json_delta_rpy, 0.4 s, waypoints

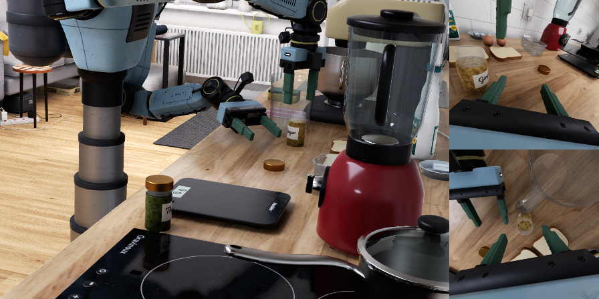R 510 16 1030, 1 0 -100, 52 86 0, 72. L 443 -49 947, 75 -61 -26, -63 -77 1, 72. Camera 770 -1603 1368, -25 93 -28, 96 28 7

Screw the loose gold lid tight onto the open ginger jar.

{"right": {"position": {"x": -0.1, "y": 1.2, "z": -40.7}}, "left": {"position": {"x": 0.0, "y": 0.1, "z": 0.0}}}
